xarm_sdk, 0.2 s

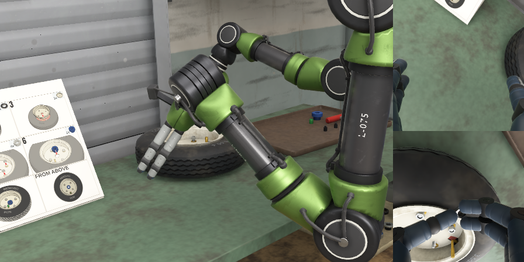R 726 -69 91, -17 6 -98, -72 -68 8, 2, tips 0 -10 129, 12 9 131, -12 9 131. L 499 297 152, 58 10 -81, 43 -88 20, 126, tips 0 75 146, 12 -74 146, -12 -74 146. Base. Camera -339 933 505, 72 -63 -29, -66 -75 -4
right.set_servo_cartesian([725.6, -68.6, 90.7, 175.2, 9.0, -47.3])
right.set_gripper_position(11)
right.move_thumb(0.0, -10.0, 129.0)
right.move_index(11.5, 9.0, 130.5)
right.move_middle(-11.5, 8.6, 130.6)
left.set_servo_cartesian([499.4, 297.1, 151.8, 166.1, -33.3, 34.0])
left.set_gripper_position(850)
left.move_thumb(0.0, 74.8, 145.6)
left.move_index(11.5, -74.1, 146.4)
left.move_middle(-11.5, -73.9, 146.5)
base.move(0.0, 0.0, 0.0)

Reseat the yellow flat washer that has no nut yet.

right.set_servo_cartesian([696.6, 16.2, 93.1, 172.3, 12.7, -50.4])
right.set_gripper_position(2)
right.move_thumb(0.0, -9.2, 128.7)
right.move_index(11.5, 8.3, 130.3)
right.move_middle(-11.5, 6.8, 129.6)
left.set_servo_cartesian([499.5, 297.4, 151.7, 166.0, -33.3, 34.0])
left.move_thumb(0.0, 74.1, 145.9)
left.move_index(11.5, -73.7, 146.3)
left.move_middle(-11.5, -73.4, 146.8)
